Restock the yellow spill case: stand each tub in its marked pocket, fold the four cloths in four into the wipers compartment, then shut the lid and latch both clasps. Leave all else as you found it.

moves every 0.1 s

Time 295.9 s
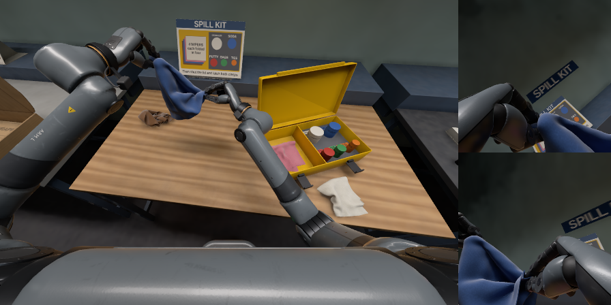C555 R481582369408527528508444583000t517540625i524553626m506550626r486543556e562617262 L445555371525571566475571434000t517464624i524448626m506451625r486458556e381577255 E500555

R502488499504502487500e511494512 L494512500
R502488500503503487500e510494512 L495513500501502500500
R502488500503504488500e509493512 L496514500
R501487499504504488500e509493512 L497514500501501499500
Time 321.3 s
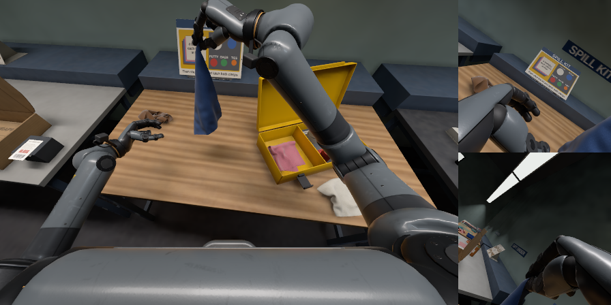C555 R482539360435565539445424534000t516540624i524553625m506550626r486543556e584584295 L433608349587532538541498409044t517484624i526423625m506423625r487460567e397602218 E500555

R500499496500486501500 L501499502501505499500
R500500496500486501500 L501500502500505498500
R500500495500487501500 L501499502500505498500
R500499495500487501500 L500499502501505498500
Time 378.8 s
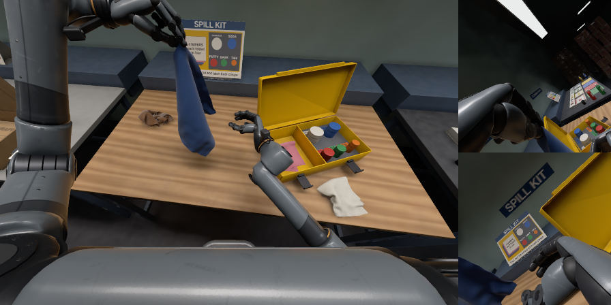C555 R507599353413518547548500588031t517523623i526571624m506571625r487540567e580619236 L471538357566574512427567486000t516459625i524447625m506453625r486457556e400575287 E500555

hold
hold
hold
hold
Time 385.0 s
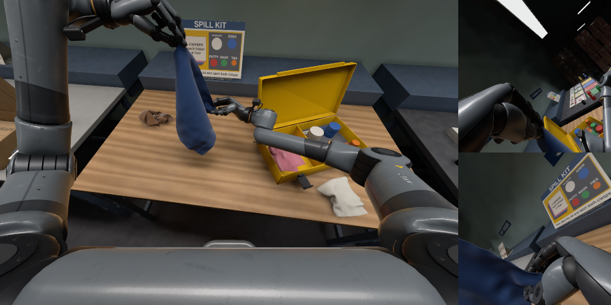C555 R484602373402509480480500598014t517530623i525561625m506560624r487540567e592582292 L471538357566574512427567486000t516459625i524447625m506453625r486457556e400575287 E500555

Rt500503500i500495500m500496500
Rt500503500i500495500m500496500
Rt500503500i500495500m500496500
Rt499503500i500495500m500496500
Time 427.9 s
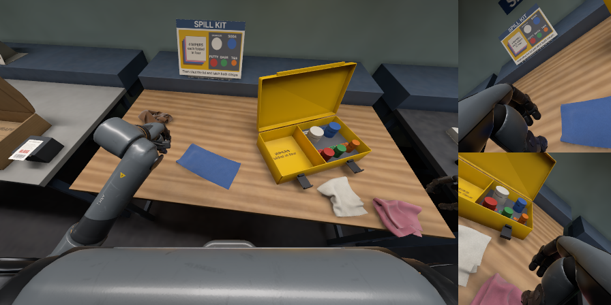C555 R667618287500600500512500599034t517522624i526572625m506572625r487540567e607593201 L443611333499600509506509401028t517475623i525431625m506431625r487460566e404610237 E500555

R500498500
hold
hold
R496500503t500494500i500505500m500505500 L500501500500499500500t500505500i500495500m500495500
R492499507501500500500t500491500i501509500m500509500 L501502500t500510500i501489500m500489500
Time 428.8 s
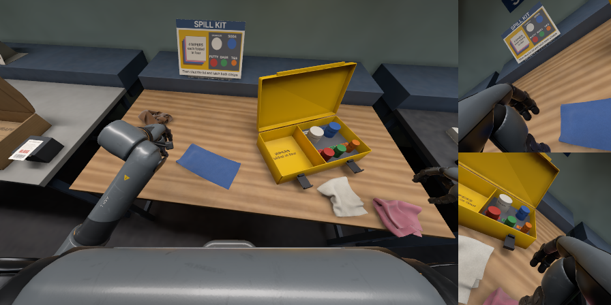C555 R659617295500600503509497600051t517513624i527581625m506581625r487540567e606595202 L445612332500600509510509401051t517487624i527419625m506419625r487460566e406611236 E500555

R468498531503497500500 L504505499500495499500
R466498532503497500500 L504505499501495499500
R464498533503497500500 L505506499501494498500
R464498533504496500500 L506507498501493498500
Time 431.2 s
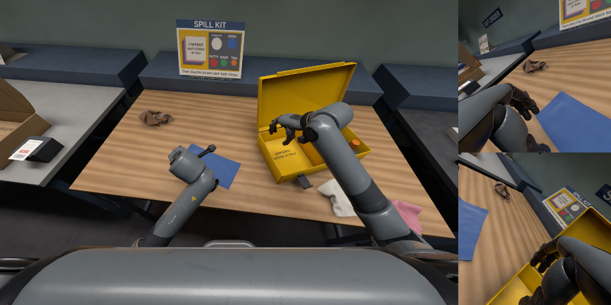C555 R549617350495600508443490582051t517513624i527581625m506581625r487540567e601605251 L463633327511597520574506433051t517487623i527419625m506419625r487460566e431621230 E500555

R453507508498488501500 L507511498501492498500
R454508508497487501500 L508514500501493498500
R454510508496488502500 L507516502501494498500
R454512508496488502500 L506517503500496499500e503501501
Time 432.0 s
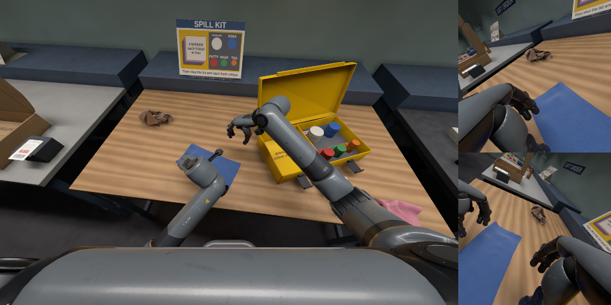C555 R509628356490599492418496557051t517513624i527581625m506581625r487540567e583604276 L468645329511597523582504443051t517487623i527419625m506419625r487460566e436622229 E500555

R456519507494488503500 L502509503
R456519507494488503500 L501508502
R459521504495489503500 L501509502
R464525501496491503500 L501509502
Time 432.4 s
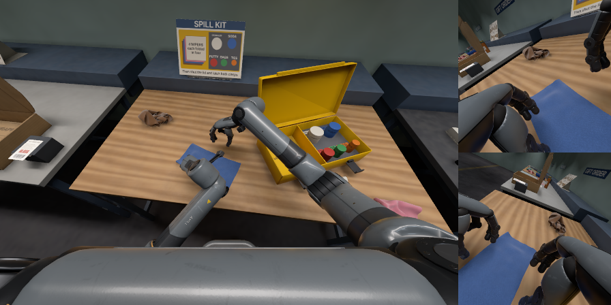C555 R490636358488597481409497541051t517513624i527581625m506581625r487540567e569601286 L468649330511597523582504443051t517487623i527419625m506419625r487460566e436622230 E500555

R475526498497494502500 L501508502
R484526495499497501500 L502508502
R492523494500499501500 L502508503e496500505
R496520494e500503497 L502508503e492499507
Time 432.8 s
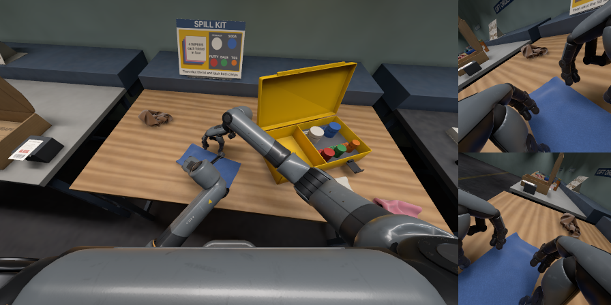C555 R481647356488597477407497535051t517513624i527581625m506581625r487540567e561601288 L469653331511597523582504443051t517487623i527419625m506419625r487460566e436622231 E500555

R497517495e505500500 L501508502e494499505
R498516495e503500499 L501507502
R498514495e500503497 L501506501
R499511496 L501504501
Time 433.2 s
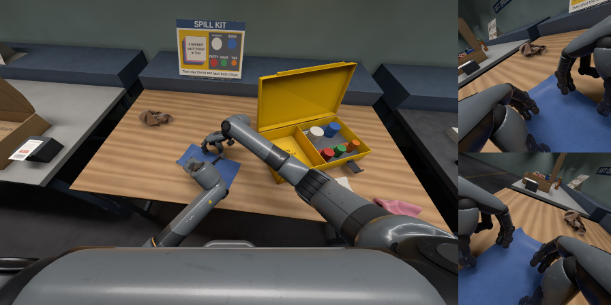C555 R480654354488597477407497535051t517513624i527581625m506581625r487540567e562602287 L469656332511597523582504443051t517487623i527419625m506419625r487460566e434622232 E500555

R499506498
hold
hold
hold
R500502500 L500503500
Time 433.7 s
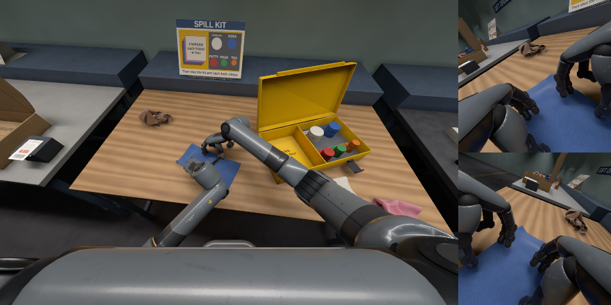C555 R480656353488597477407496536051t517513624i527581625m506581625r487540567e562602287 L470656332511597523582504443051t517487623i527419625m506419625r487460566e435622232 E500555

R500504500 L500505500
R500506500 L500506500
R500506500 L500506500
R500506500 L500506499
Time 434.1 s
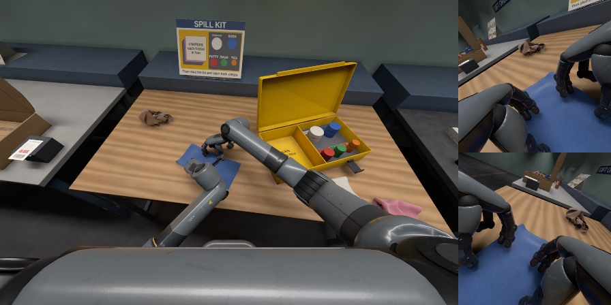C555 R480658353488597477407496536051t517513624i527581625m506581625r487540567e561602286 L470659332512597523582504443051t517487623i527419625m506419625r487460566e435622232 E500555

R500506500 L500506499
R500505500 L500505500
R501505499 L500505501
R501505499m500501500
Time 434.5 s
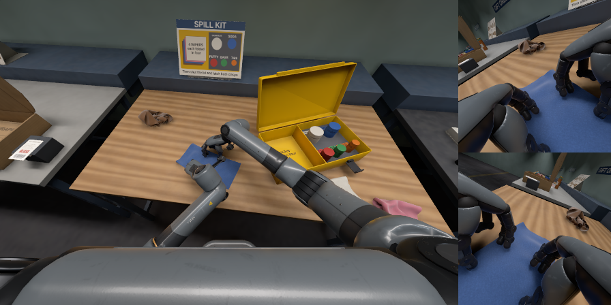C555 R480660354487597478407496536051t517513624i527581625m506580624r487540567e561602287 L469661332511597523582504443052t517487623i527419625m506419624r487460566e434622232 E500555

R501505500
hold
Rm500501501 Lm500499500
Rt500503500i500497500m500499501 Lt500496500i500503500m500502500
Rt500505500i500495500m500496501 Lt500494500i500505500m500505500
Li500505500
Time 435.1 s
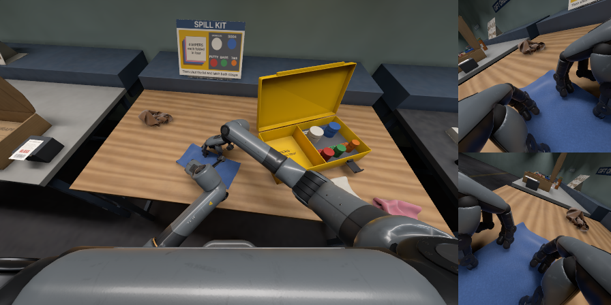C555 R479660354487597478407495536048t517514624i526578625m506580624r487540567e560602287 L470661332511597523582504443048t517485623i526422625m506421624r487460566e434622232 E500555

Rt500505500i500495500m500496501 Lt500495500i499505500m500505500
Rt500504500i500495500m500496501 Lt500496500i499506500m500505500
Rt500504500i500495500m500496500 Lt500496500i499506500
Rt500504500i500495500m500495500 Lt499496500i499506500m500504501
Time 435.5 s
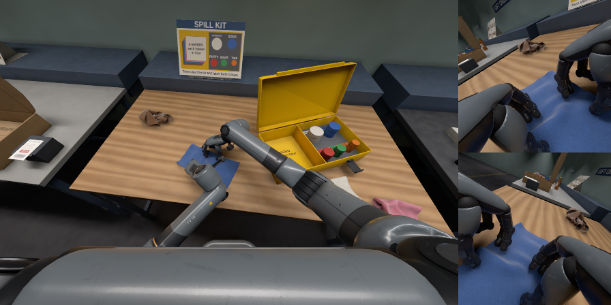C555 R479659354487597478407495536039t517519624i526572625m506577624r487540567e560602287 L470661332511597523582504443037t517481624i526429625m506426624r487460566e435622232 E500555

Rt500504500i500495500 Lt499496500i499506500m500504501
Rt500504500i500495500m500496501 Lt500496500i499506500m500504500
Rt500504500i500495500m500496501 Lt500496500i499506500m500505500
Rt500504500i500495500m500496501 Lt500495500i499507500m500505500
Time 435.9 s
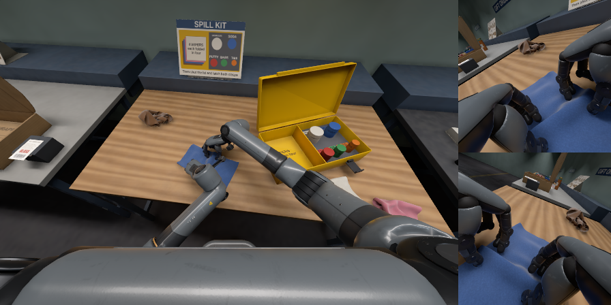C555 R479659354487597478407495536030t517523624i525566625m506574624r487540567e560602287 L470661332511597523582504443027t517477624i525437625m506430624r487460566e435622232 E500555

Rt500505500i500495500m500501500 Lt500495500i499507499m500504500
Rt500505500i500495500 Lt500495500i499507500m500504501
Rt500505500i500495500 Lt500495500i499506500m500504501
Rt500505500i499495500 Lt500495500i499506500m500504501
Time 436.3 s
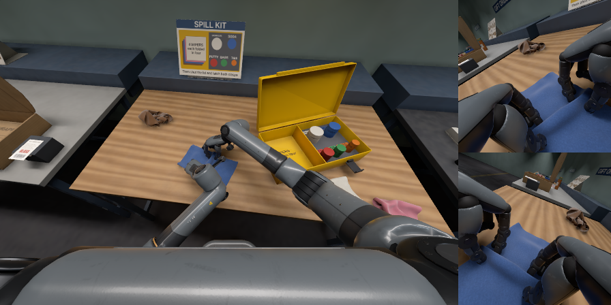C555 R479660354487597478407495536021t517529624i525560625m506574624r487540567e560602287 L469661332511597524582504443015t517472624i524445625m506435625r487460566e434622232 E500555

Rt500505500i499494500 Lt500495500i499507499m500505500
Rt500505500i499494500m500501501 Lt500494500i499506499m500505500
Rt500505499i499493499 L500504499t500494500m500505500
Rt499506500i499492499 Lt500494499m500502500
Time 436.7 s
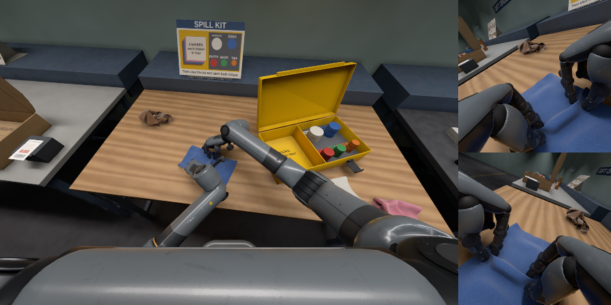C555 R479660354487597478407495536014t517534624i524555626m506573623r487540567e560602287 L469660332511597524582504443006t517467624i524450625m506439625r487460566e434622232 E500555

Ri499493498 Lt500492499m500499500
Rt500506500i500497499 Lt500496499i500502500m500501500
Rt500504499i500495499m500500501 Lt500492498i500504499m500503499r500500499
Rt500508497i499492498m500498500r500500499 Lt501488496i499507497m500506498r500500497
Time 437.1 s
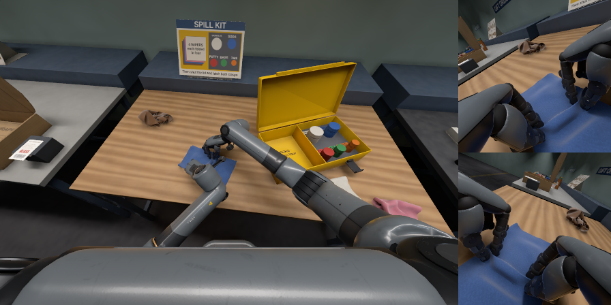C555 R479660354487597478407496536011t517536625i524554626m506573624r487540567e560602287 L469661332511597524582504443005t517465624i524449625m506439624r487460566e434622232 E500555

Rt501512496i499490497m500496500r500500497
Lr500500497
Rr500500497 Lr500500497
Rr500500497 Lr500500497
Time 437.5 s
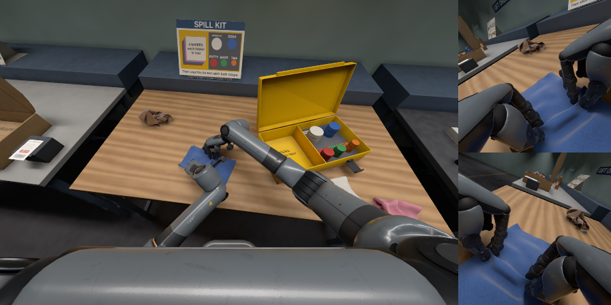C555 R479660354487597478407496536008t517536624i524552625m506570624r487540563e560602287 L470661332512597523582504443002t517464624i524448625m506443623r487460562e434622232 E500555

Rr500500497 Lr500500497
Ri499491497m500499500r500500497 Lr500500497
Rr500500497
Lr500499498
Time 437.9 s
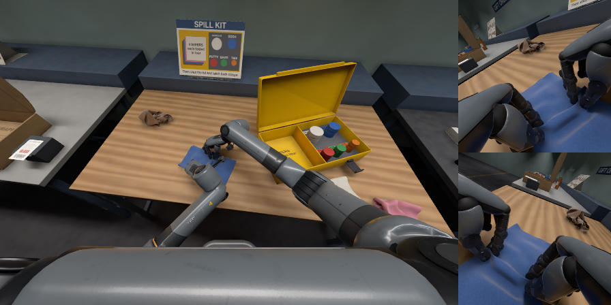C555 R479660354487597478407496536008t517536624i524552625m506570624r487540559e560602287 L470661332512597523582504443002t517463624i524448625m506443623r487460559e434622232 E500555

Rr500501498
Lr500499499
Rr500501499 Lr500499499
Rr500501499 Lr500499499
Rr500501499
Rr500501499
hold
Rr500501500
Rt501514496i499490497m500498500 L499502500t501488496i499509497m500502500
R502501500t502519493i499488495m500495499 L499499500t501483494i499512496m500505499
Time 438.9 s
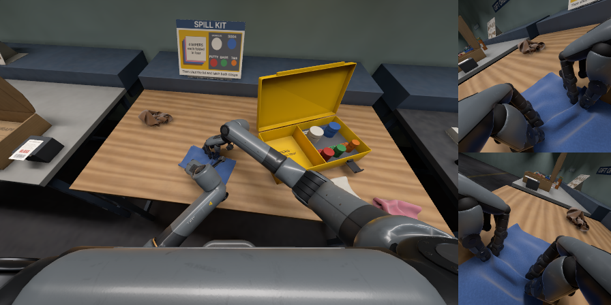C555 R479660354487597478407496536008t517536624i524552626m506570624r486543556e560602287 L470661332512597523582504443001t517463624i524448625m506443623r486458556e434622232 E500555

R502498500t502520493i499487495 L499496500m500505498
R501495501 L499493500t502482494i499513495
R501492501m500498499 L500491500
R501490500i499485494 L500491500m500502499
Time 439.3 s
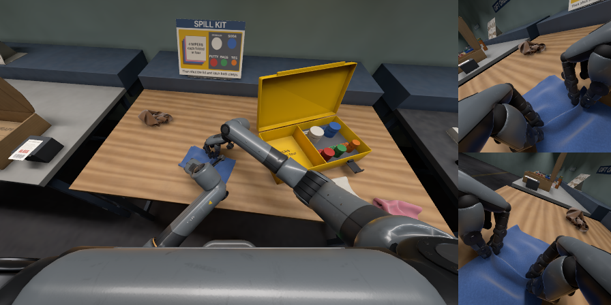C555 R480657353488597477407496536003t516540623i524554626m506565622r486543557e562602286 L470658332512597523582504443000t516462624i524448626m506447622r486458556e435622232 E500555

R500490500t503517494 L500491500
R500490500 L500490500
R500488501 L500488500
R500486501 L500486500
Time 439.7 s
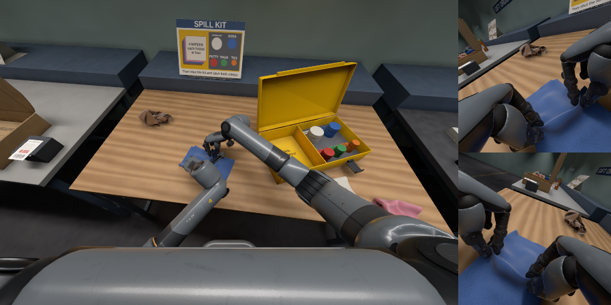C555 R480653353488597477407496536002t516541623i524554626m506564622r486543557e563602287 L470653332512597523582504443000t516462624i524447626m506447622r486458556e435622232 E500555

R500485500 L500485499
R500485500 L500485499e499500504
R500485500 L500485499e499500505
R500486500 L500487500
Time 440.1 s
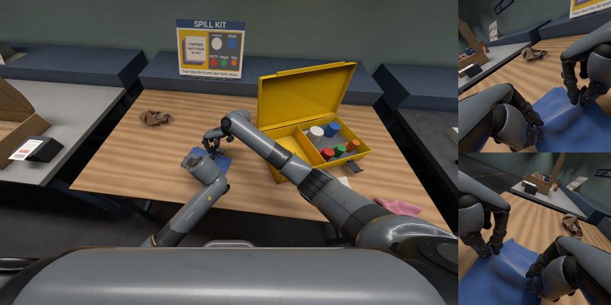C555 R480646353488597478407496536002t516541623i524554626m506564622r486543557e564601288 L470647332511597523582504443000t516462624i524447626m506447622r486458556e435622234 E500555

R500489500 L500489500
R500494500
L500498500
hold
hold
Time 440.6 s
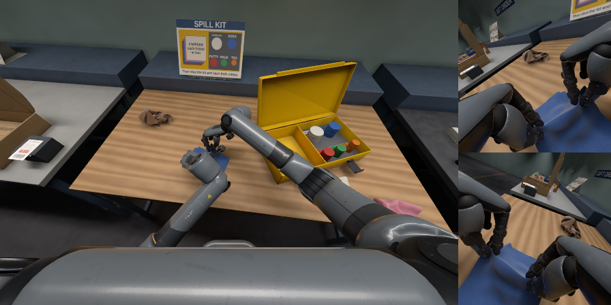C555 R480643353488597477407496536002t516541623i524554626m506564622r486543557e565600288 L470644332511597523582504443000t516462624i524447626m506447622r486458556e436622234 E500555

hold
hold
Le487497508
L500499500e471493519
L500499500e464490527
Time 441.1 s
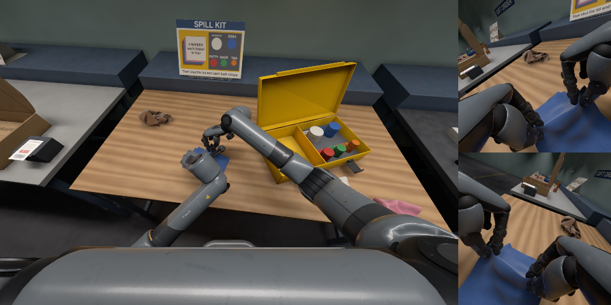C555 R480643353488597477407496536002t516541623i524554626m506564622r486543557e564600288 L469644332511597523582504443000t516462624i524447626m506447622r486458556e430621238 E500555

L500500500500500500500e464487529
L500499501e467484530
R501499500 Le469481530
L501499500e472478530
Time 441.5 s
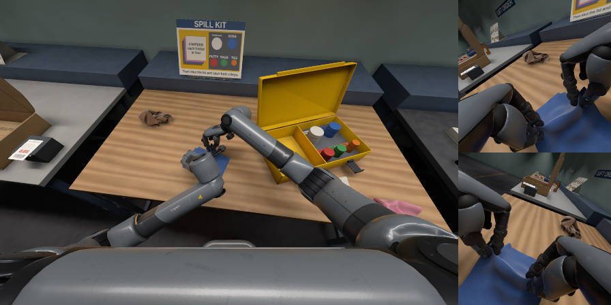C555 R480643353488597477407496536002t516541623i524554626m506564622r486543557e565600288 L470644332511597523582504443000t516462624i524447626m506447622r486458556e416614251 E500555

L501500500500500500500e475476531
Le477475531
L500499500e480473530
Le483471530
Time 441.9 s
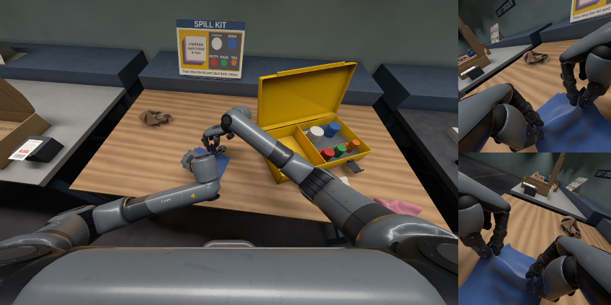C555 R480643353488597477407496536002t516541623i524554626m506564622r486543557e565600288 L470644332511597524583505444000t516462624i524447626m506447622r486458556e406603264 E500555

L501499500e486470529
L501499500500501500500e489469529
Le492467528
Le495467527
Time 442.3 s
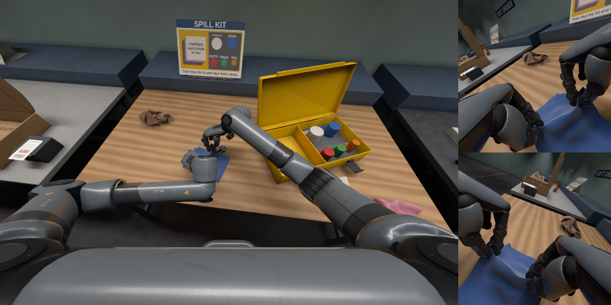C555 R480643353488597477407496536002t516541623i524554626m506564622r486543557e565600288 L470644332511596524582505443000t516462624i524447626m506447622r486458556e401590277 E500555

R500500500 L501500500e498466527
Le500466526
R500499500 L501498500e502467523
R501495500 L500495500e501477514
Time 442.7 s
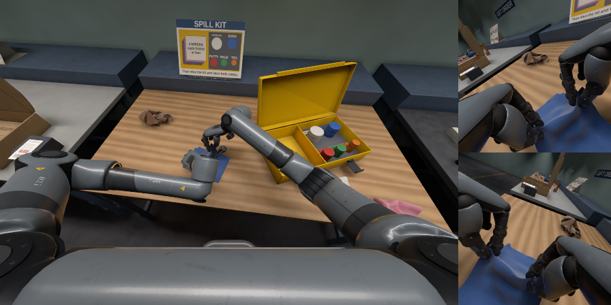C555 R480643353488597477407496536002t516541623i524554626m506564622r486543557e565600288 L470644332511597524583505444000t516462624i524447626m506447622r486458556e401576288 E500555

R501491501500501500500 L500491500499501500500
R501485501 L500485500499502500500
R502479501500501500500 L500479500500502500500
R503474502500502500500 L500474500500502500500
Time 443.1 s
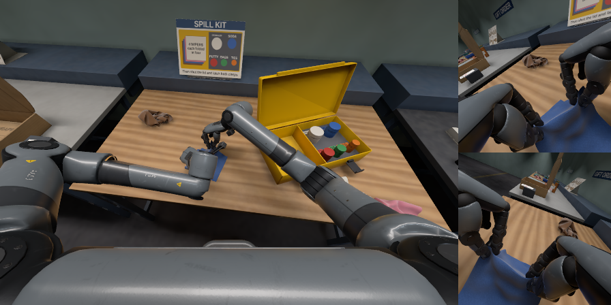C555 R480638354487597477407496537002t516541623i524554626m506564622r486543557e566599289 L469639332511597523582504442000t516462624i524447626m506447622r486458556e400571289 E500555

R503470502500503500500 L500470501500502500500e494484501
R503467502500503500500 L500468501500503500500
R504466502500503500500 L501467501500503500500
R507467502500503500500 L503467501499503500500
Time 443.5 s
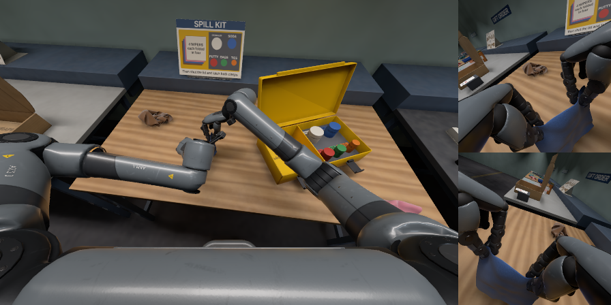C555 R481625354486597478409496540002t516541623i524554626m506564622r486543557e568597291 L470626332513596523579504439000t516462624i524447626m506447622r486458556e397564289 E500555

R512468501499504499500 L507468501499504500500e499484504
R520472500499506498500 L514472500499506499500e502486506
R527476498499507498500 L520476500498507498500e508485510
R533483497498507498500 L525482499497508498500e511488512
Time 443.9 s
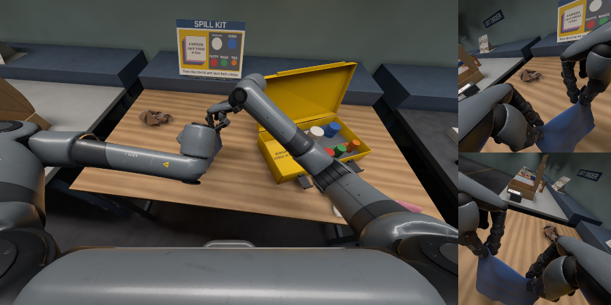C555 R488612354486597478412498547002t516541623i524554626m506564622r486543557e574595291 L474613333516597521575502434000t516462624i524447626m506447622r486458556e398558291 E500555

R536488497497508497500 L529488499497508498500e513495513
R537492497497508496500 L530492499497508497500e514500512
R537493497497508496500 L530493499497508497500e515500512
R537493496497508497500 L530493499498508497500e516498512
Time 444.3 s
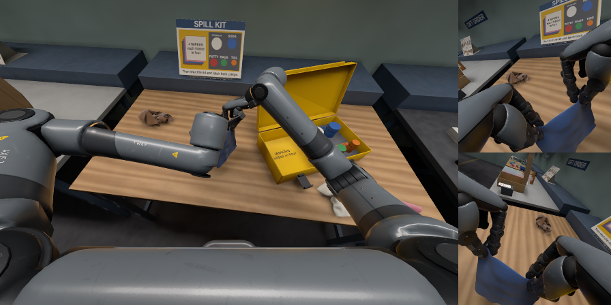C555 R502607352487596476418503557002t516541623i524554626m506564622r486543557e583595287 L486608333521597515567497426000t516462624i524447626m506447622r486458556e404557297 E500555

R537493496497508497500 L530493499498509497500e517499511
R538493496497508497500 L530494499497509497500
R538494496497508497500 L531494500497508497500
R538495496497508497500 L531495501497507497500
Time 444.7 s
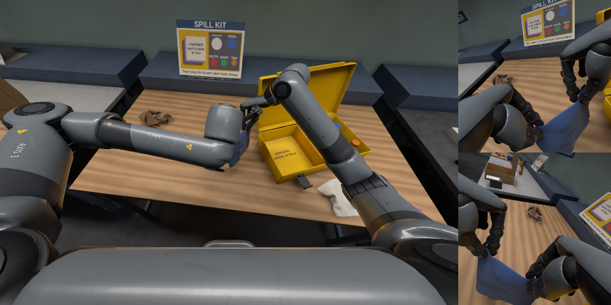C555 R520604350488596474427509567002t516541623i524554626m506564622r486543557e591595282 L502605333527596507556490417000t516462624i524447626m506447622r486458556e412557302 E500555

R538496497497507497500 L531496501497508497500
R538497497497507497500 L531497501497508498500
R538498497497507497500 L532498501498507498500e521500509
R538498498497507497500 L532499501497507498500e523497509
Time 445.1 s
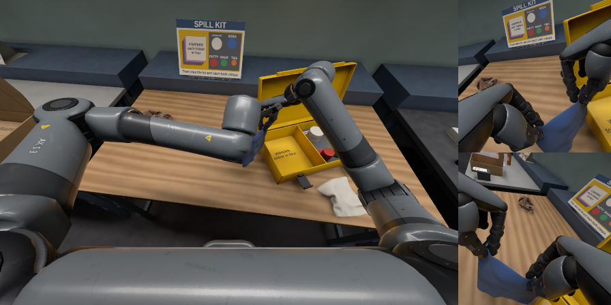C555 R533602348488595472434514574002t515541623i524554626m506564622r486543557e599594276 L514603333530595501547486413000t516462624i524447626m506447622r486458556e421557306 E500555

R538499498497507498500 L532499501497507498500
R538500498497507498500 L532500502497507498500
R538500499497506498500 L532501503497507498500
R538501499497506498500 L532501503498506498500
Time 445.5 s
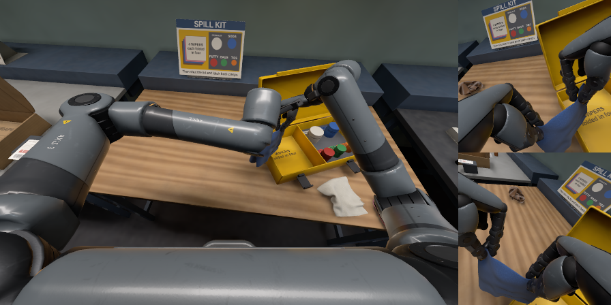C555 R551602347488594469443519580002t515541623i524554626m506564622r486543557e605592270 L530603334533594493536480409000t516462624i524447626m506447622r486458556e432557309 E500555

R538501499497507498500 L532501502498506498500
R538501498497507498500 L533501502497507498500
R538501498497506498500 L533501503497507499500e527496503
R538501498497506498500 L532501503497506499500
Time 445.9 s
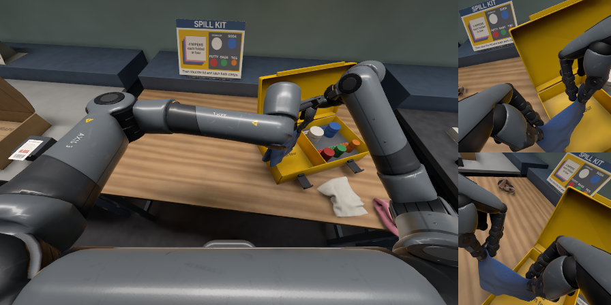C555 R566602346487593466451524584002t515541623i524554626m506564622r486543557e610590265 L544603335534593486527476407000t516462624i524447626m506447622r486458556e443557311 E500555

R538501498497507498500 L532501503498506498500
R536500499497507498500 L531502503498506498500
R534500499497506498500 L530501503498506498500
R530500498498505499500 L525501502498505499500
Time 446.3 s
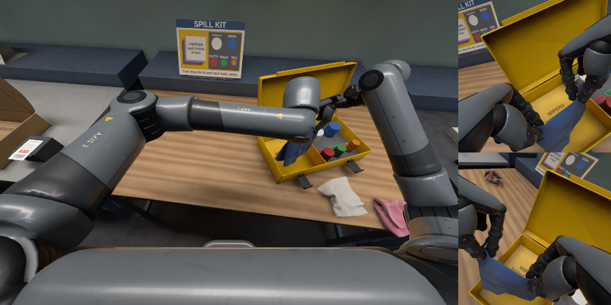C555 R579602345485592464459528587002t515541623i524554626m506564622r486543557e613588262 L556603336534592480519472406000t516462624i524447626m506447622r486458556e455557310 E500555

R525500498498504499500 L520501502498504499500
R518501499 L515501501499503499500
R512501500499502499500 L509501501500502499500
R507500500 L503501501
